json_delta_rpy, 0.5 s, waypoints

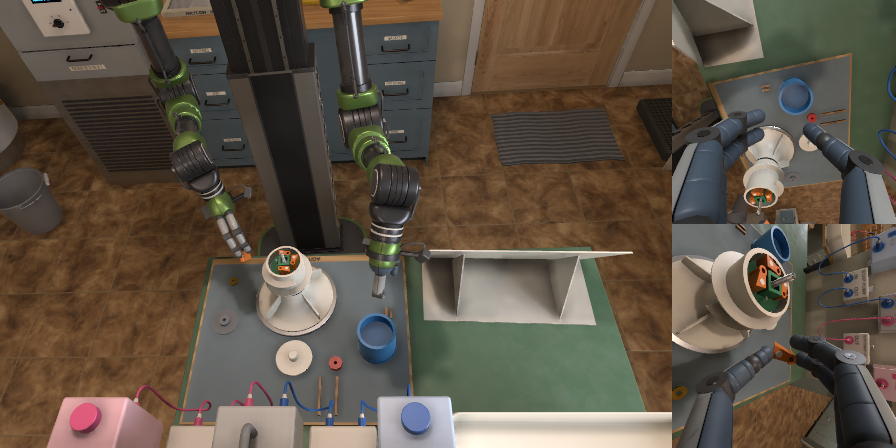R 443 -58 1035, 73 39 -56, 58 8 81, 19, tips 0 -20 145, 12 15 146, -12 19 147. L 582 266 1084, 0 0 -100, 94 -33 0, 42, tips 0 30 145, 12 -29 147, -12 -29 147. Base. Camera 1101 234 1983, -60 -6 -80, 2 100 -9

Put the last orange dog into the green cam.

{"right": {"position": {"x": 5.4, "y": 15.0, "z": 10.2}, "rotation": {"roll": -19.5, "pitch": -6.6, "yaw": 36.9}, "grip": 0.03, "thumb": {"thumb_x": 0.0, "thumb_y": 3.0, "thumb_z": -0.7}, "index": {"index_x": 0.0, "index_y": 0.4, "index_z": 0.1}, "middle": {"middle_x": 0.0, "middle_y": -4.7, "middle_z": -1.5}}, "left": {"position": {"x": -0.1, "y": 0.2, "z": -0.1}, "thumb": {"thumb_x": 0.0, "thumb_y": -0.2, "thumb_z": -0.1}, "index": {"index_x": 0.0, "index_y": -0.1, "index_z": -0.1}, "middle": {"middle_x": 0.0, "middle_y": -0.1, "middle_z": -0.1}}, "base": {"forward": -0.1, "left": 0.2, "turn_left": 0.0}}
